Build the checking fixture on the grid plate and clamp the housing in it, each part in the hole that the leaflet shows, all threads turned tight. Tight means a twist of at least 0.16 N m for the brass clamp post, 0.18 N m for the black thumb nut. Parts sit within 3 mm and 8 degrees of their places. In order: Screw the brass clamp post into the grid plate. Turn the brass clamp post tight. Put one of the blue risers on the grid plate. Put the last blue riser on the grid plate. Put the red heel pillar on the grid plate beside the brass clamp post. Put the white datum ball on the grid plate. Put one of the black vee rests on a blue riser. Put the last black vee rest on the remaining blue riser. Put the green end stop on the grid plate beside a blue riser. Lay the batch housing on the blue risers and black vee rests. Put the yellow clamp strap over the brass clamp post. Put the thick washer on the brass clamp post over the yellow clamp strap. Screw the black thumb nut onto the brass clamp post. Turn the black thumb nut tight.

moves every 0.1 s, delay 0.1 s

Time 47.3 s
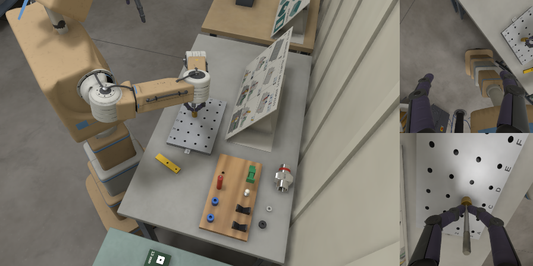C557 R495783464499600499401500517002t500491645i500509646e497690417 L431703537500600500555500416126t500575646i500426647e380630555

R500498501500562499500e499500501
R500499501501561500500
R501499501501560500500e500500501
R501498500500561499500e499498502
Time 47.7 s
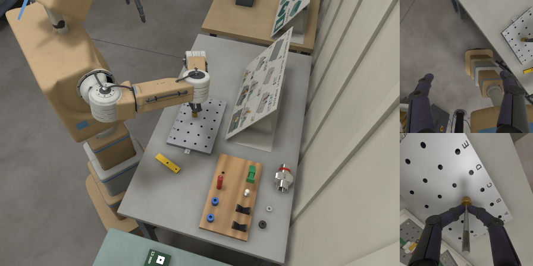C557 R495783465499600500451500587002t500490645i500509646e497691417 L431703537500600500555500416126t500575646i500426647e380630555

R501498500500561499500e499499502
R501499500500561499500e499500501 L499499499
R501499499500561500500e500499499
R501499498500549500500
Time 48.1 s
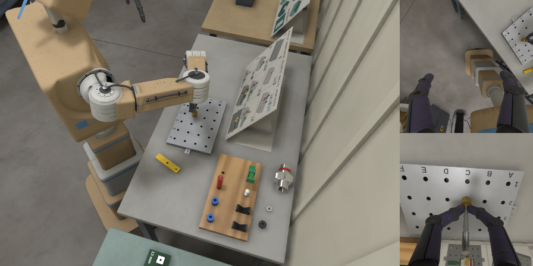C557 R495783465500600500537500593002t500490645i500508646e497691417 L431703538500600500555500416126t500575646i500426647e380630555

R501498498500525499500
hold
R500499498
hold
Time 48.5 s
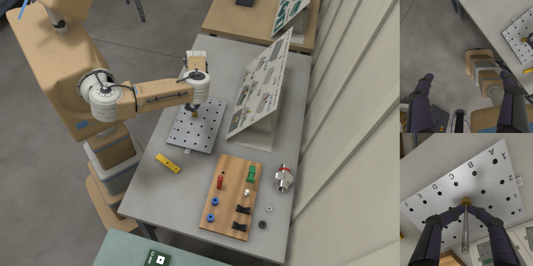C557 R495783465500600500574500567002t500490645i500508646e497692417 L431703538500600500555500416126t500575646i500426647e380630555

Rt500505498i500493497
Rt500499500i500499500
Rt500498500i500502500
Rt500496500i500504500
Rt500490500i500512500
Rt500483500i500518500
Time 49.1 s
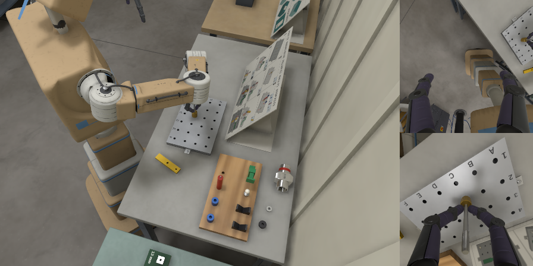C557 R495783465500600500574500568008t500486646i500511646e497692417 L431703538500600500555500416126t500575646i500426647e380630555

Rt500488500i500514500
hold
hold
hold
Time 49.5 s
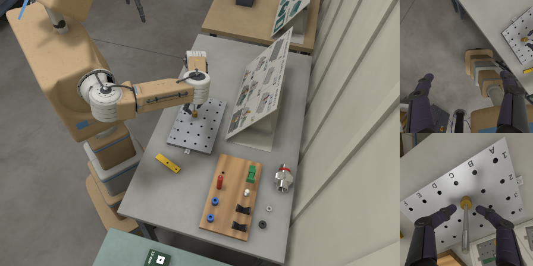C557 R495783465500600500574500568037t500473646i500526646e497692417 L431703537500600500555500416126t500575646i500426647e380630555

R499498499499492499500
R498498500497477496500e496491513
R498499500495465493500e494485517
R498498500495461491500
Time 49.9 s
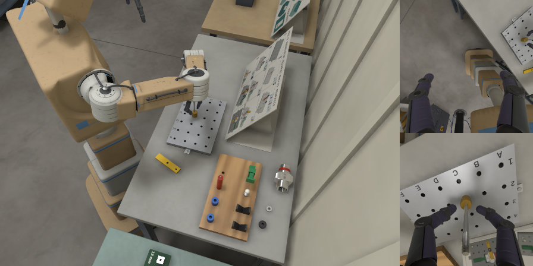C557 R495783465504600498557500582038t500473646i500527646e497690419 L431703537500600500555500416126t500575646i500426647e380630555

R498498499496462491500
R497499498498462491500
R498499497499462490500
R498499497501462490500
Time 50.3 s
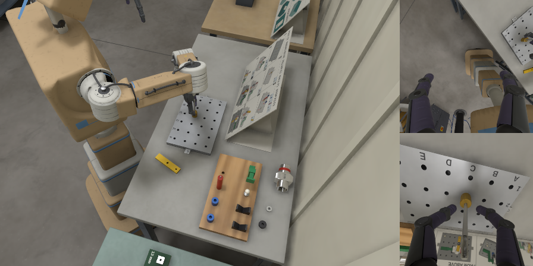C557 R495783465519598500504500600038t500473646i500527646e495686423 L431703538500600500555500416126t500575646i500426647e380630555

R498501497502462491500
R499505497503461491500
R499507497503462493500
R500507497502463497500e510498475
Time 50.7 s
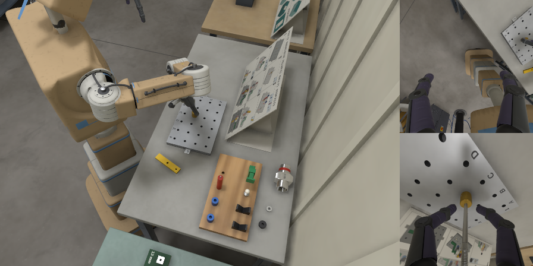C557 R495785465528595516449500586038t500473646i500527646e498685418 L431703538500600500555500416126t500575646i500426647e380630555

R501507497501462500500e510500470
R501507497501462500500e509507466
R501508497501462500500t500511500i500489500e506509471
R501508499500461501500t500505499i500491498e504510475
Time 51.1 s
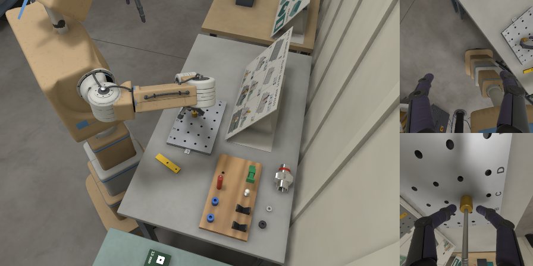C557 R495788464516594530412501547037t500473646i500527646e502686407 L431703537500600500555500416126t500575646i500426647e380630555

R501505499500469501500t500502500i500497500e502508483
R500502499501484500500t500504500i500499500
Rt500503501i500502501
Rt500504500
